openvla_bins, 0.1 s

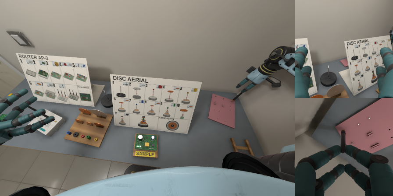R 557 -60 627, -5 52 85, -83 45 -32, 3, tips 18 -11 131, 19 9 131, -19 8 131, -19 -5 131. L -340 23 323, 59 -61 52, 80 44 -40, 112, tips 19 66 131, 19 -66 131, -19 -66 131, -19 66 131. Base. Camera 1457, 0 -58 -81

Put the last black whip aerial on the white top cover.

127 127 126 128 127 127 0 128 128 128 128 128 128 128 128 128 128 128 128 128 128 128 128 128 128 255 128 128 128 128 128 128 128 128 128 128 128 128 128 128 128
